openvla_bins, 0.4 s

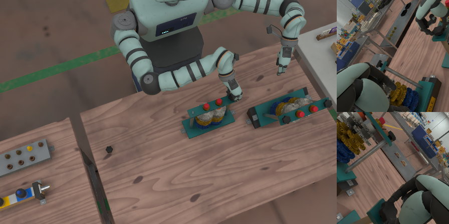R 270 -64 1456, 2 39 92, 53 78 -34, 12, tips 2 21 103, 14 55 105, 6 37 53. L 450 -179 1431, 1 39 92, 6 -92 39, 21, tips 13 -16 104, 13 -63 105, 6 -36 62. Base. Camera 1525, -1 -39 -92

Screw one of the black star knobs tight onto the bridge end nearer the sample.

129 127 129 129 121 111 0 130 129 128 128 128 128 128 128 128 127 128 128 128 128 128 69 128 128 128 128 128 128 128 128 128 128 128 128
